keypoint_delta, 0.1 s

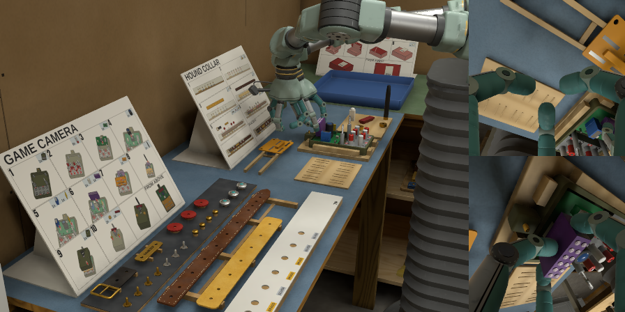R 246 599 1692, 40 90 -16, 82 -43 -37, 37, tips 0 4 140, 35 14 145, -35 15 145. L 138 551 1530, 0 100 0, -58 0 81, 27, tips 0 22 133, 18 -10 132, -18 -11 133. Base. Camera 663, 0 38 92, 100 0 0

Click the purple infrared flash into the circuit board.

R501509499511495496488507507t500507495i471489489m528489490 L500500500497501504502501497t500500501i500500499m500500500 B500500500
